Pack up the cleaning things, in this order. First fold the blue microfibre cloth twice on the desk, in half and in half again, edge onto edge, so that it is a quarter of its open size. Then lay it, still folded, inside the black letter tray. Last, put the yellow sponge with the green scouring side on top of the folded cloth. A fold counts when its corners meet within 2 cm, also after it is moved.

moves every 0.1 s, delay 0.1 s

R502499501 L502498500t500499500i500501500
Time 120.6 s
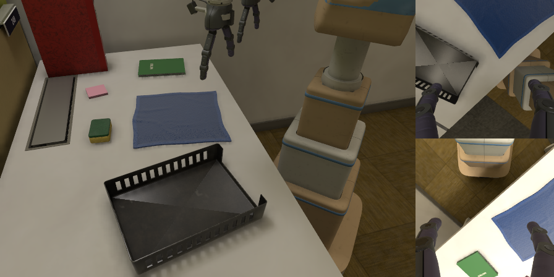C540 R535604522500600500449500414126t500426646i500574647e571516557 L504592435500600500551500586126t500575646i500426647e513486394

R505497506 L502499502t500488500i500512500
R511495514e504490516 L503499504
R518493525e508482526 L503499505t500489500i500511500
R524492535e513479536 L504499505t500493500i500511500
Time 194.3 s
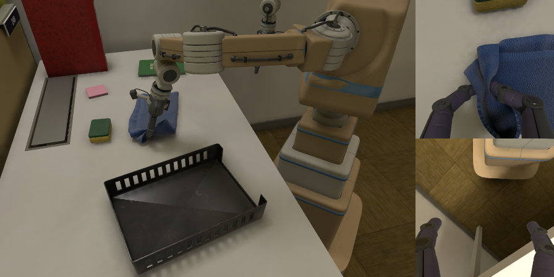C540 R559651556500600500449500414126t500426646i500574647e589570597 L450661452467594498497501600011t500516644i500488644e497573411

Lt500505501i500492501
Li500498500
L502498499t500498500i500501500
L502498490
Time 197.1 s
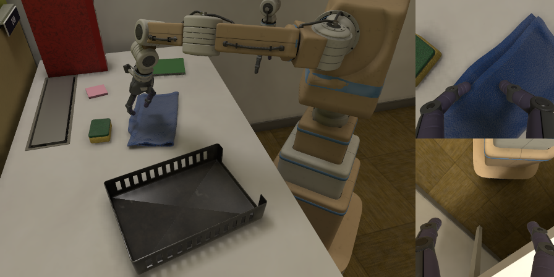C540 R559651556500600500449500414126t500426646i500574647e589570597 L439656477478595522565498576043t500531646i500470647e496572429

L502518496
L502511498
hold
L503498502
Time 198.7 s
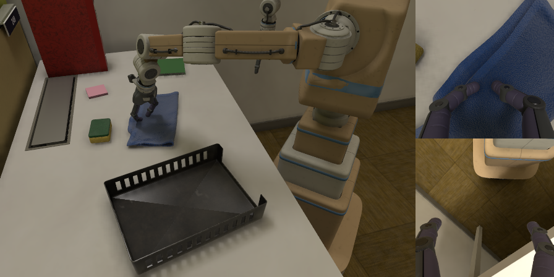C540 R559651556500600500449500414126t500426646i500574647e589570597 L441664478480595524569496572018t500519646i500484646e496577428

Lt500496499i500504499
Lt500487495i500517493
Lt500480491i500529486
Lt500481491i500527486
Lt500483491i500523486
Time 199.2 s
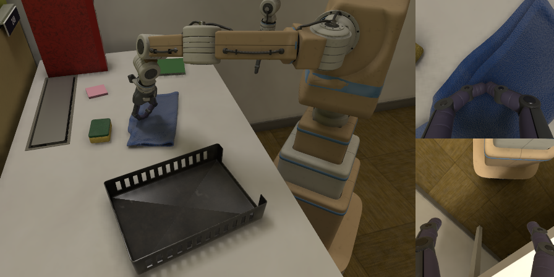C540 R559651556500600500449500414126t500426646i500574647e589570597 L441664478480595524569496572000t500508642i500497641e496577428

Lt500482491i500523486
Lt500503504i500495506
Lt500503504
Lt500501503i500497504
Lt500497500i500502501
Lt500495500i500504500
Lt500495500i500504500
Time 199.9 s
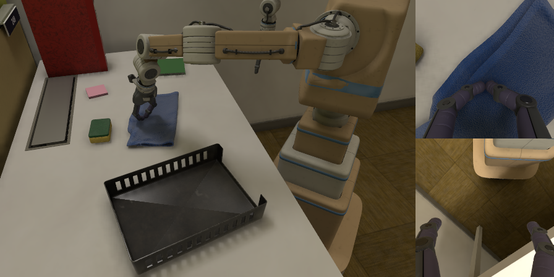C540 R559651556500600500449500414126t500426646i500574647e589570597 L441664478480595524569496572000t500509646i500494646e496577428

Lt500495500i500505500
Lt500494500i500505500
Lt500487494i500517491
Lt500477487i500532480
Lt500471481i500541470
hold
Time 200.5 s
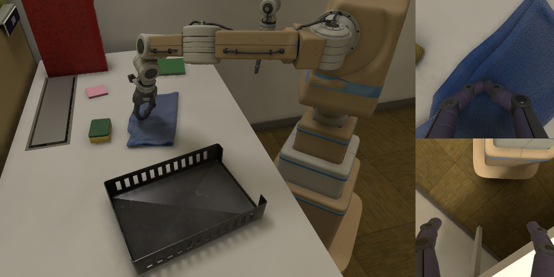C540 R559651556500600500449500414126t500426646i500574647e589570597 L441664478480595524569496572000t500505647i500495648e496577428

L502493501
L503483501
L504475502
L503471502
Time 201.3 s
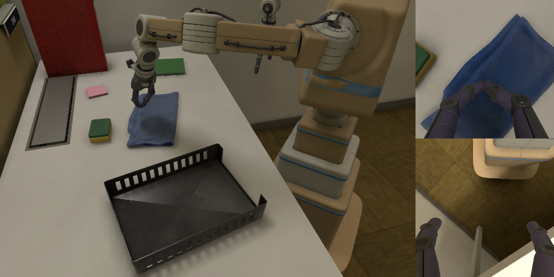C540 R559651556500600500449500414126t500426646i500574647e589570597 L442651479480595525569496572000t500504647i500494648e496569427

Lt500500499
L502498500t500489495i500517492
Lt500487494i500520490
Lt500492496i500513494
Lt500498499i500504498
Lt500499499
hold
Lt500497498i500505497
Lt500496498i500506497
Lt500498499i500504498
Lt500509500i500493500
Lt500524501i500476501
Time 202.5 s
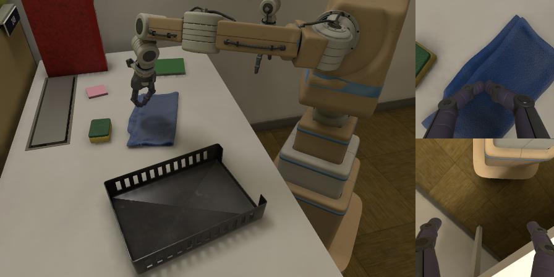C540 R559651556500600500449500414126t500426646i500574647e589570597 L442651479480595524569496572000t500506646i500494647e496569427

Lt500527500i500468500
Lt500524500
Lt500513499
hold
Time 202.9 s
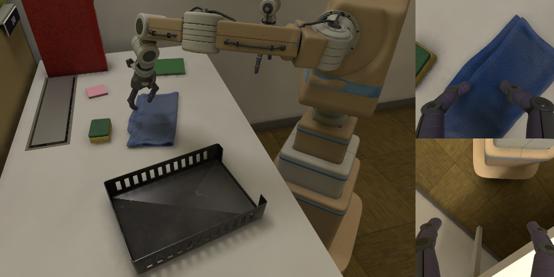C540 R559651556500600500449500414126t500426646i500574647e589570597 L442651479480595524569496572050t500534647i500467648e496569427

hold
L501501499
L500508495t500499500i500501500
L499515491499500501500
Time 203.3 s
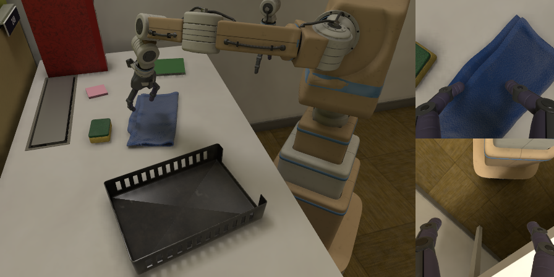C540 R559651556500600500449500414126t500426646i500574647e589570597 L441651479480595524569496572062t500539646i500461647e496569427

L499521489
L499523490
L500521494
L501515498
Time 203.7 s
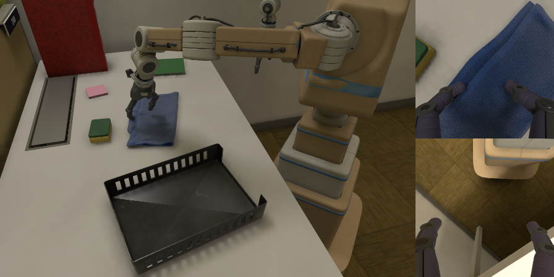C540 R559651556500600500449500414126t500426646i500574647e589570597 L440660475480595524569497572060t500539646i500462647e496574426

L502508500
hold
L503498501
L504498502t500498500i500503499
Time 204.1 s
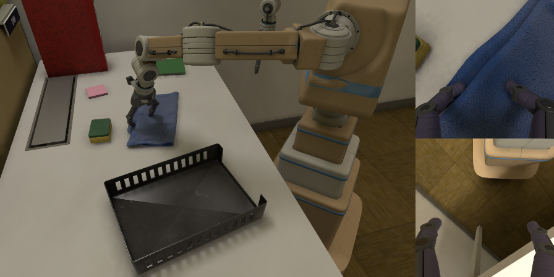C540 R559651556500600500449500414126t500426646i500574647e589570597 L440664475480595524569497572060t500539646i500462647e496577427

L504498503t500487498i500519496
L504498503t500476494i500534490
L504498503t500471491i500540485
L504498503t500476492i500531487
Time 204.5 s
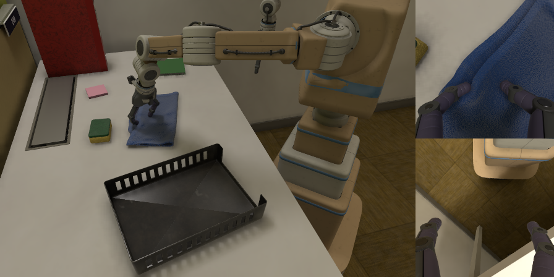C540 R559651556500600500449500414126t500426646i500574647e589570597 L441664476480595524569497572032t500526644i500478644e496577427

L504498503t500488498i500512497
L505498503t500493500i500506501
L505498502t500499501i500499503
L504498502t500505503i500490505
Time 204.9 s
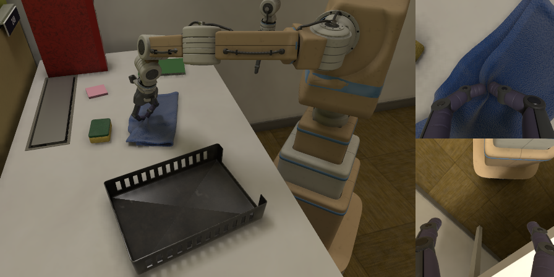C540 R559651556500600500449500414126t500426646i500574647e589570597 L442664477480595524569497572002t500513642i500494640e496577427

L504498502t500509503i500485506
L504498503t500506503i500488505
L504498503t500502502i500495503
L504499503t500499500i500502500
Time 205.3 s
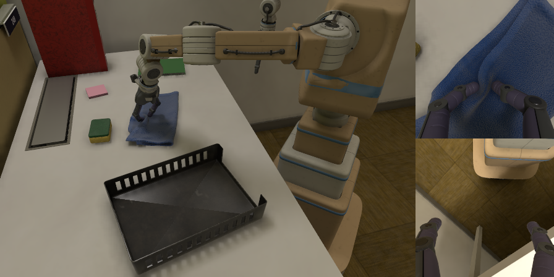C540 R559651556500600500449500414126t500426646i500574647e589570597 L443664478480595524569497572020t500519645i500482646e496576427

Li500501500
hold
L502498499t500499500i500502500
Lt500494499i500510497
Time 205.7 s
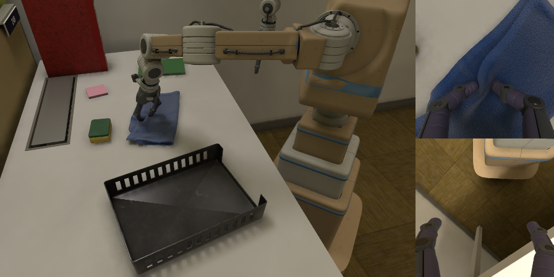C540 R559651556500600500449500414126t500426646i500574647e589570597 L443664479480595524569497572019t500518645i500482647e496576427

Lt500485494i500524489
Lt500477489i500534481
Lt500481491i500526485
Lt500480490i500528483
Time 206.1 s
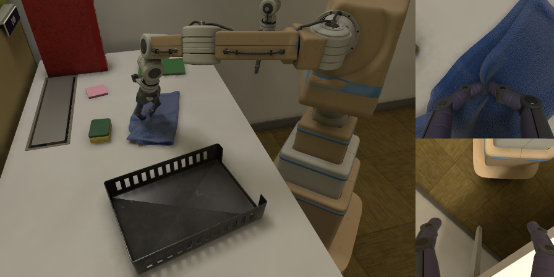C540 R559651556500600500449500414126t500426646i500574647e589570597 L444664479480595524569497572002t500511643i500492643e496576427

Li500529482
L502492501t500480489i500530482
L503482501
L503475502
L503473503
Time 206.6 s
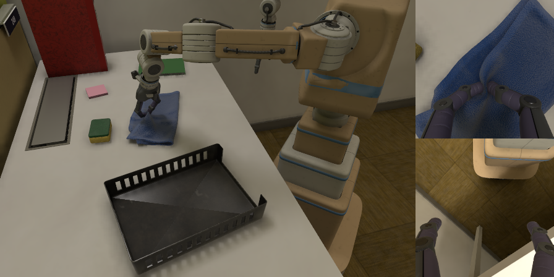C540 R559651556500600500449500414126t500426646i500574647e589570597 L444660479479595524569497572001t500510643i500492644e496575426

L502475504
L501477504
L500484503
L501492501
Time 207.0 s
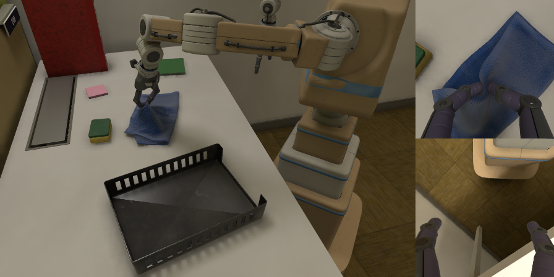C540 R559651556500600500449500414126t500426646i500574647e589570597 L444651480479595524569497572001t500510643i500492644e496569426

hold
L502498500
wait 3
L501500500
L497506500
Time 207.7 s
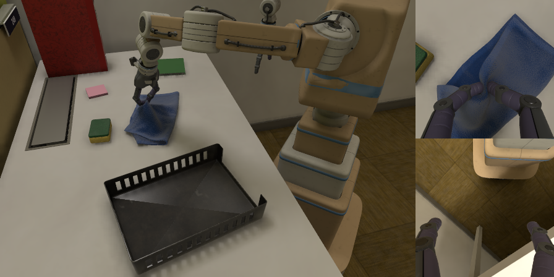C540 R559651556500600500449500414126t500426646i500574647e589570597 L444650481480595524569497572001t500510643i500492644e496568427

L493514501
L493519501
L496522501
L498521500
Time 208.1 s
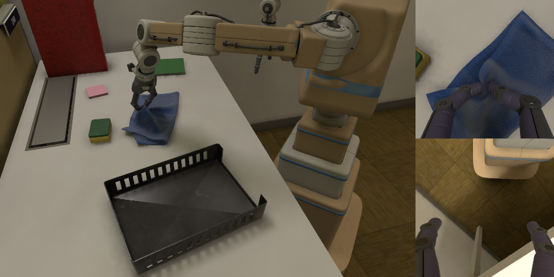C540 R559652556500600500449500414126t500426646i500574647e589570597 L441657481480595524569497572001t500510643i500492644e496572430

L500518500
L501510499t500485493i500522488
L502503499t500496499i500506498
L501498499t500504502i500494502
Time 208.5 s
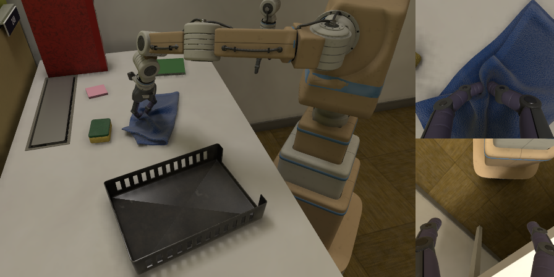C540 R559651556500600500449500414126t500426646i500574647e589570597 L440664481480595524569497572002t500511644i500492644e496577433

L500498498t500509502i500489503
L499498497t500509502i500488503
L500498497t500508501i500490501
L500498497
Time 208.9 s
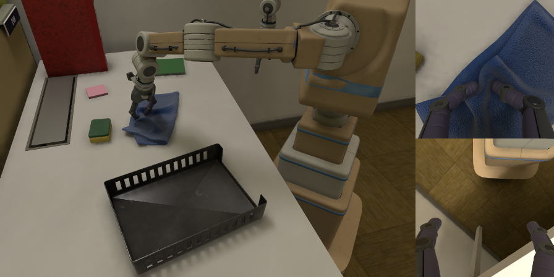C540 R559651556500600500449500414126t500426646i500574647e589570597 L439664480480595524569497572020t500519646i500482647e496577433

L500498497t500505500i500495500
L499498497t500504500i500496500
L499498497t500505500i500495500
L500498497t500504500i500495500
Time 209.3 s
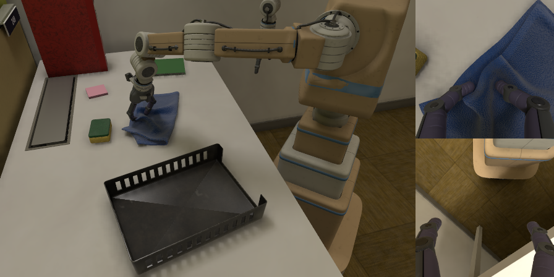C540 R559651556500600500449500414126t500426646i500574647e589570597 L438664479480595524569497572032t500525646i500476647e496577432

L500498497t500505500i500495500
L500498497t500505500i500495500
L500498497t500505500i500495500
L500498497t500505500i500494500
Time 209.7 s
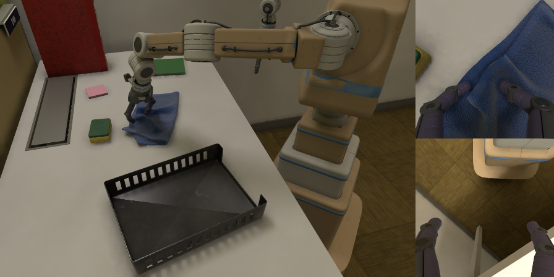C540 R559651556500600500449500414126t500426646i500574647e589570597 L437664478480595524569497572044t500531646i500470647e496577433

L499498497t500505500i500495500
Lt500506500i500494500
hold
hold
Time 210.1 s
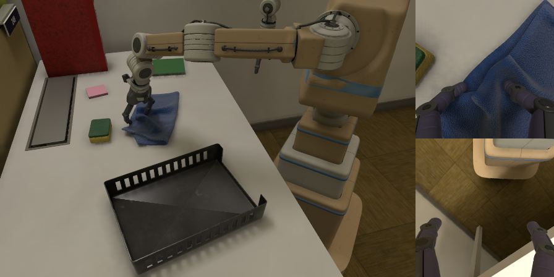C540 R559651556500600500449500414126t500426646i500574647e589570597 L436664477480595524569497572058t500538646i500463647e496578433

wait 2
L502497500t500499500i500501500
L503488500
L503479499
L503474495499499500500t500495499i500507499
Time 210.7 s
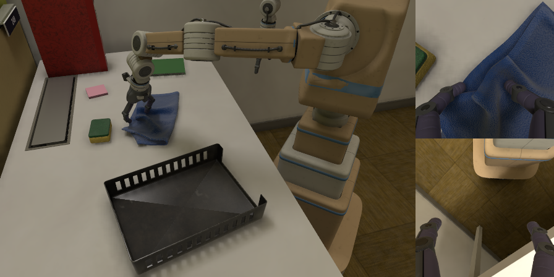C540 R559652556500600500449500414126t500426646i500574647e589570597 L436661477479595524569497572058t500538646i500463647e496577432

L504475492499497499500t500497500i500503500
L505480489499492498500t500493499i500510498
L505486487498487498500t500500501i500500501
L506491485497484497500t500499500i500499500
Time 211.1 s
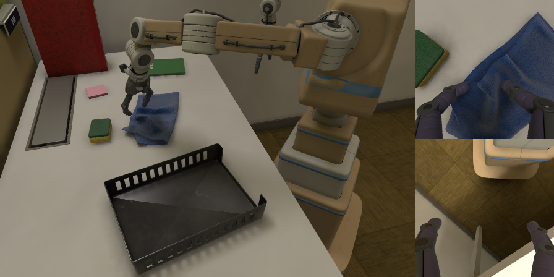C540 R559651556500600500449500414126t500426646i500574647e589570597 L437652474479596521563497577046t500533646i500470646e496571429

L506493484497483497500t500499500i500500501
L507494482497483497500t500499500i500500501
L506495481497483497500i500501500
L506495482497484497500t500495499i500508498
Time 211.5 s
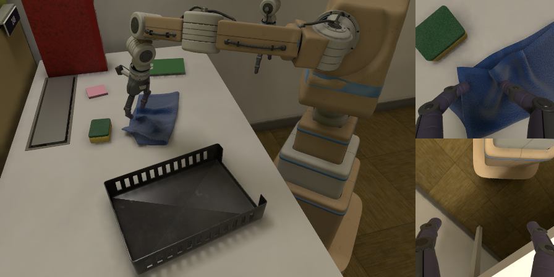C540 R559651556500600500449500414126t500426646i500574647e589570597 L439650466479597512543498590047t500532646i500469647e496568426

L506495483497485498500t500499500i500501500
L505496490498491499500t500495499i500507499
Lt500501501i500497501
L502498499
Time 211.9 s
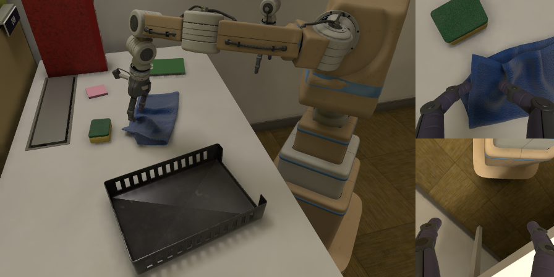C540 R559651556500600500449500414126t500426646i500574647e589570597 L440649461480598506527500596038t500529645i500473646e496568425

hold
L501499500500501500500t500499500i500499500
L497504500499505503500i500501500
L492510499498511506500
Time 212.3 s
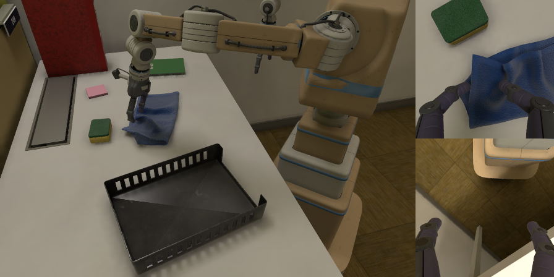C540 R559651556500600500449500414126t500426646i500574647e589570597 L439649461480598506528500596042t500530646i500470647e496568425

L489513498498514508500t500495499i500508499
L487514498498514508500t500497500i500503500
L489514499498513508500t500493499i500509498
L492516499498511507500t500501500i500499500
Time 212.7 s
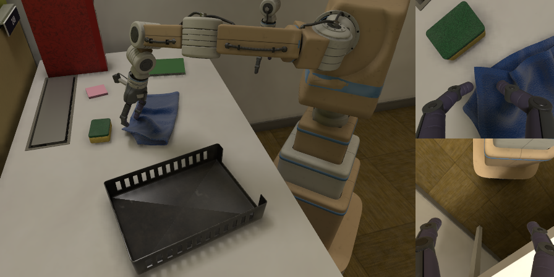C540 R559651556500600500449500414126t500426646i500574647e589570597 L434655460471595507545507589034t500526646i500475646e496570423

L496516499499507504500
L499515499
L501510500t500501500
hold
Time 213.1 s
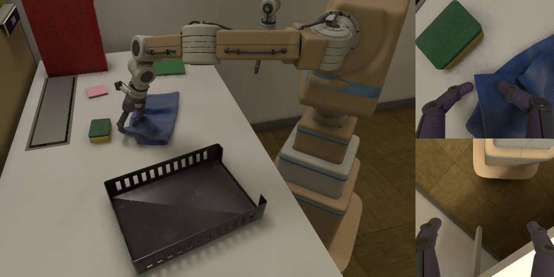C540 R559651556500600500449500414126t500426646i500574647e589570597 L432663460468594509552510585035t500527646i500475646e496575423

L502498502
L503497502
L503498503t500494499i500510498
L503498503t500496500i500504500
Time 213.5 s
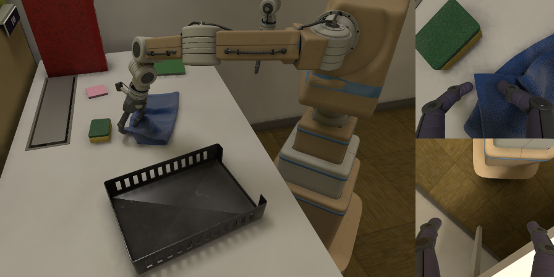C540 R559651556500600500449500414126t500426646i500574647e589570597 L432663460467594509552510585035t500526646i500475646e496575423

L503498503t500496501i500504501
L504498503t500496499i500505499
L504498503t500486495i500522492
Lt500476489i500535482
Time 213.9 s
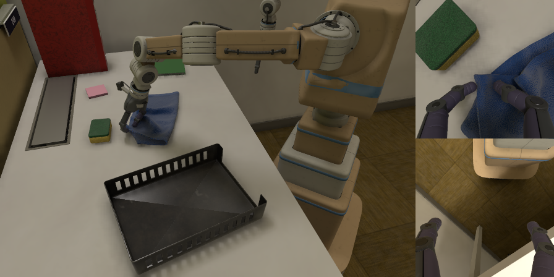C540 R559651556500600500449500414126t500426646i500574647e589570597 L433663462467594509552510585021t500520645i500482646e496575424

L502498501t500477490i500532483
L502498501i500524487
hold
Lt500482492i500525486
Lt500481491i500526485
L502497499500499500500t500480490i500527484
L501491496501493499500
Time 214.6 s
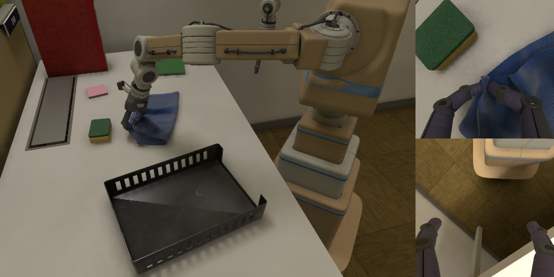C540 R559651556500600500449500414126t500426646i500574647e589570597 L433663462467594509552510585001t500511643i500493643e496575424

L499485492503487499500i500528483
L498485488504484498500t500480490
L496488485505484497500
L494492483504484497500
